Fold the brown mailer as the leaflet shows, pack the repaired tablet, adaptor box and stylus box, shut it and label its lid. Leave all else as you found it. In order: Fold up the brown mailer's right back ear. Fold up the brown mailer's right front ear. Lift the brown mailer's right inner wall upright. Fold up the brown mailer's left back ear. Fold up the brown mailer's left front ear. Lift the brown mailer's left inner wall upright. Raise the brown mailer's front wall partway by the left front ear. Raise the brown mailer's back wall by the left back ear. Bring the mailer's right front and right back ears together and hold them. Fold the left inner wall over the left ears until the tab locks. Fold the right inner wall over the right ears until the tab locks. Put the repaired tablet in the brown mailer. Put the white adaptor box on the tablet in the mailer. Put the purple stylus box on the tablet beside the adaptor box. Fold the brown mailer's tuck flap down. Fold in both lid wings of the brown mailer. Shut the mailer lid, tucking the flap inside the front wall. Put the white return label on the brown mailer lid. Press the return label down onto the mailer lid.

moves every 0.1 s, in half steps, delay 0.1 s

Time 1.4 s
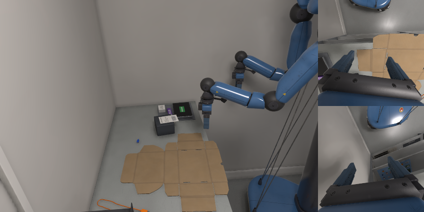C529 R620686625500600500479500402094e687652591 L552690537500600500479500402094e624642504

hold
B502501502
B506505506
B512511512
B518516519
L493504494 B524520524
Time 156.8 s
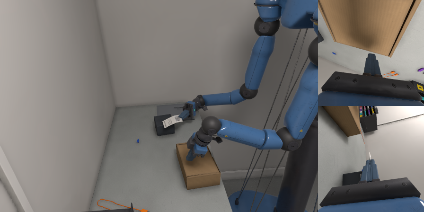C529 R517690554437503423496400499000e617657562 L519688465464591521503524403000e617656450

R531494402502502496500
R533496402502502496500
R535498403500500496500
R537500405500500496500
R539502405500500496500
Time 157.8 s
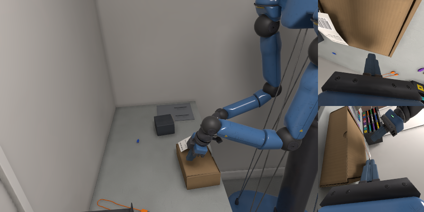C529 R537690500435509424488401498000e647654562 L519688465464591521503524403000e617656450

R524520447 L491512565
R506530483 L489512566
R500534498 L491512565
R500532500 L493516561
R500518500 L496528537
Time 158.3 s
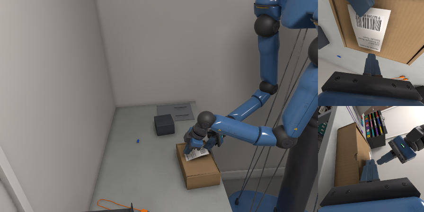C529 R542695488435510424486401498000e644655567 L517692482464591521503524403000e614655453

R500506500 L499538510
L502532500
L502520498
L500512500
hold
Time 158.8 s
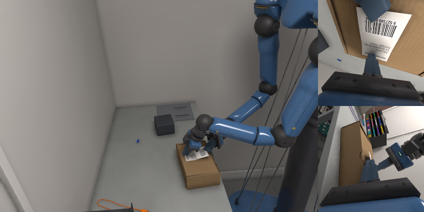C529 R542698488436510424486401498001e643655566 L516699487464591522503524403000e614655454

hold
hold
R498494498500500498514
R498490498
hold
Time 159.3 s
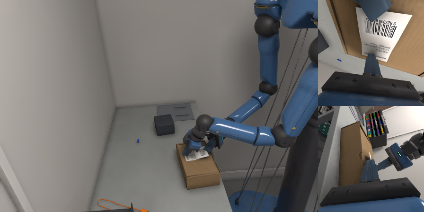C529 R542697488436511424486401498001e643655566 L516699487464591521503524403000e614655454

R500496500
hold
R500500502
R512498517
R526496531 L500506500
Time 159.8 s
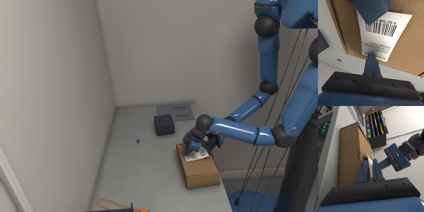C529 R543696489436511424486401498015e645654567 L516699487464591521503524403000e614655454

R531496539 L500496500
R525492541500500500536 L506488499
R496482551500500502500 L537488504
R467476562 L567494508
R455474568 L551510506
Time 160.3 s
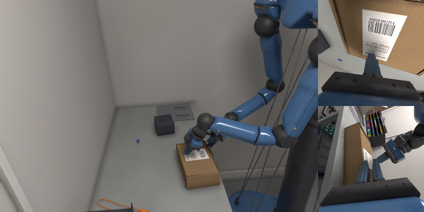C529 R547694499436511424486401498015e653652566 L519698487464591521503524403000e617656454

R453474568 L516520502
R451474568 L500516500
R453476566 L498506500
R469486542 L498496500
L504486500
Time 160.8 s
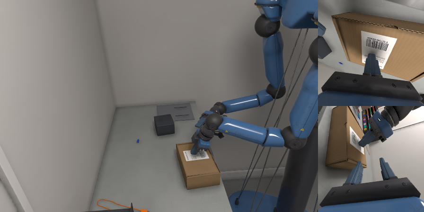C529 R534687520436510424486401498051e646655554 L526700488464591521503524403000e623657452

L535484504
L563494509
L549510506
L518522502
L500518500
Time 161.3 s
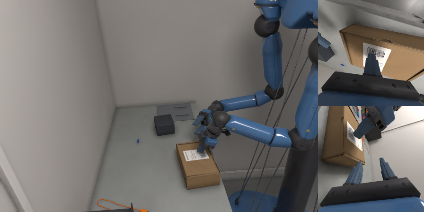C529 R534686520436510424486401498051e646655554 L535699489464591521503524403000e631657450

hold
hold
hold
L496486498
L497464494500500500540
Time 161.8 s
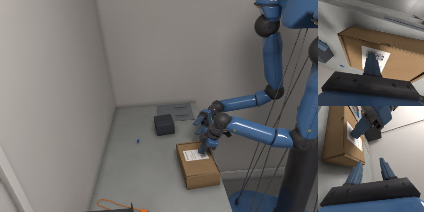C529 R534686520436510424486401498051e646655554 L536700489464591521503524403000e631657450

L501450470500500500540
L507444441500500500540
L512442426500500500540
L511444424500500500540
L510448428500500500537
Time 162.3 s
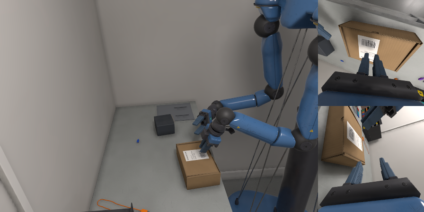C529 R534686520436510424486401498051e646655554 L537687478464591522503524403023e633657449

L507452439
L503468459
L500486482
L501496494
hold
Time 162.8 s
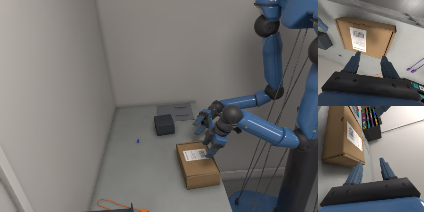C529 R534686520436510424486401498051e646655554 L538677465464591522503524403060e632657449

hold
L500500500
hold
hold
hold
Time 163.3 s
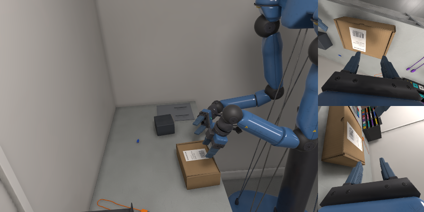C529 R534686520436510424486401498051e646655554 L539677464464591522503524403060e632657449

hold
hold
hold
hold
hold
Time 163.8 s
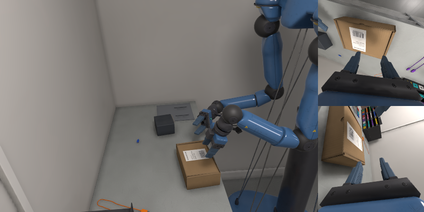C529 R534686520436510424486401498051e646655554 L539677464464591522503524403060e632657449

done
